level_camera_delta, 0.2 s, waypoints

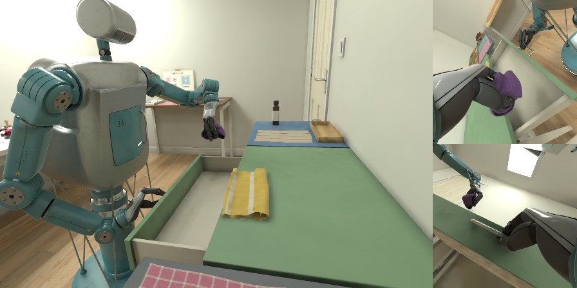R -201 424 736, 96 15 24, 15 -99 3, 0, tips 16 43 123, 22 50 125, 7 47 123. L -24 269 974, 23 97 -6, 21 1 98, 21, tips 18 -37 123, 21 -95 127, 4 -50 127. Base. Camera 1132, -2 30 95, 100 6 0

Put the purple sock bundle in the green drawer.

R500500500500500500501t501514492i499491495m498498498 L502505494500500500485t498497499i500499500m500506497 B500500500
